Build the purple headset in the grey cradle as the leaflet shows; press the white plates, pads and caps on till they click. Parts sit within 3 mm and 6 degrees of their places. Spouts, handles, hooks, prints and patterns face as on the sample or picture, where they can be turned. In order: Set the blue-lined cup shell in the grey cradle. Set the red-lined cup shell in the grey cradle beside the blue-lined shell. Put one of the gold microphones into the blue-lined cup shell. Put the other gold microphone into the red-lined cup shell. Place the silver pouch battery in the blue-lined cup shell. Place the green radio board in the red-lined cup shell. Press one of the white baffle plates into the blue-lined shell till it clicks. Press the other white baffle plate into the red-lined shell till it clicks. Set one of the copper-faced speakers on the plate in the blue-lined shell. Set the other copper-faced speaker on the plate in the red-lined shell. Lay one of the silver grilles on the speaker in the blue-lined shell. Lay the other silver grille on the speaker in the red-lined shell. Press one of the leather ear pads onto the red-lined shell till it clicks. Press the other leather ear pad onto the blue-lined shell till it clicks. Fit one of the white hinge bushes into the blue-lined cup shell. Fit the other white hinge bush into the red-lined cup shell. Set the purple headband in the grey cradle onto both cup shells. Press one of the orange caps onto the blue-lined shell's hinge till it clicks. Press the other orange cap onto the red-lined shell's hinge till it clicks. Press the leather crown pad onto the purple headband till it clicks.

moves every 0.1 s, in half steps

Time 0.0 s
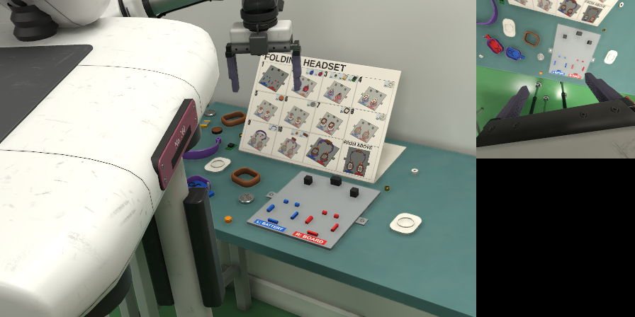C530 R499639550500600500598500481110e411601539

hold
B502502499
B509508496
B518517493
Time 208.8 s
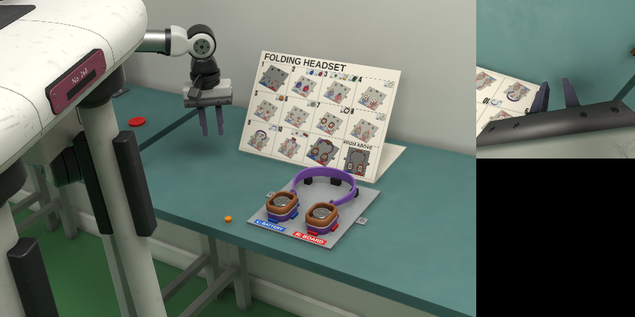C530 R465690607500600500400500504026e376618590

B513537500
B513537500
B512534500
B510528500
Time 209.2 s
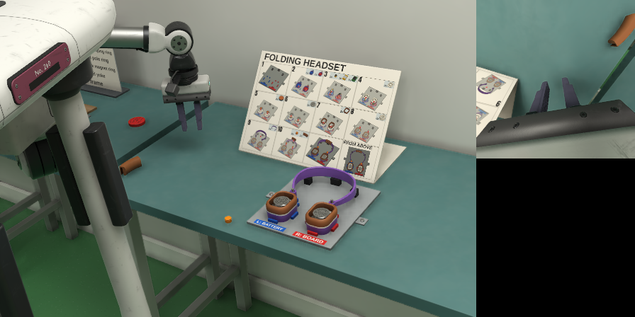C530 R451690618500600500400500504026e363618599

B508520500
B504511500
hold
hold
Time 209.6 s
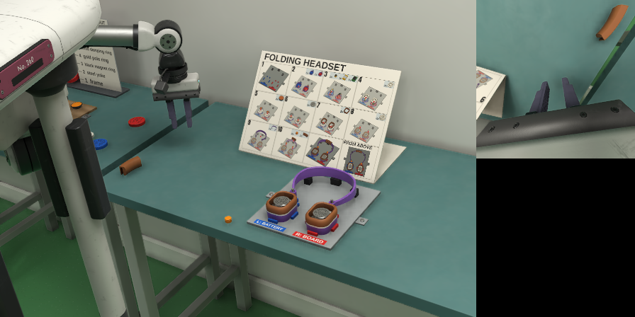C530 R446690621500600500400500504026e358618603

hold
hold
hold
hold
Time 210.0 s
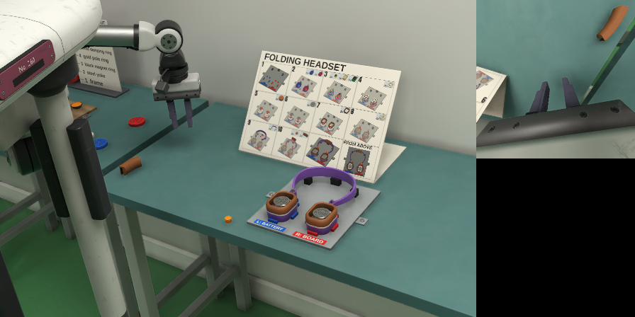C530 R446690621500600500400500504026e358618603

R511500506498490501500
R521500515498480501500
R536502527496466500500
R546500536496454500500
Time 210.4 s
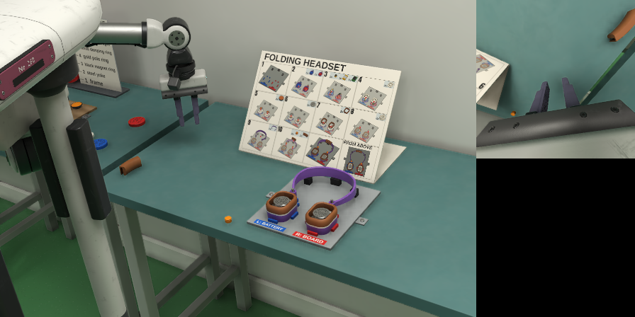C530 R451690625501600498401500486026e363618604

R555500541493444498500
R559500546493440498500
R561502547494438496500
R561502547494438496500
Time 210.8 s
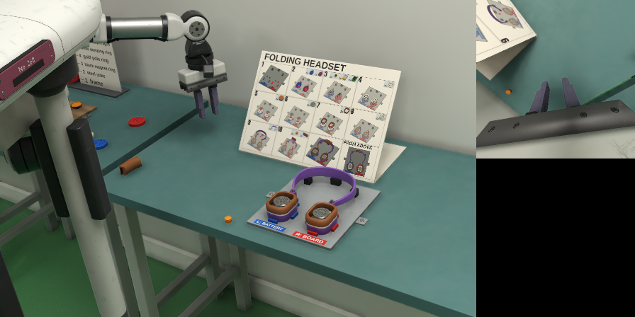C530 R462690633503600494413500451026e375620608

R561500547494438496500
R564500548496438495500
R564502548498438494500
R562506549498438494500
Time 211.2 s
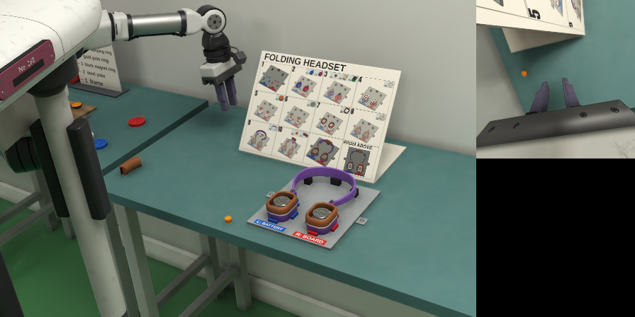C530 R477690645510599493448500415026e388622610

R560512549497438493500
R559520548497438493500
R554530543500440494500
R546536536502446493500
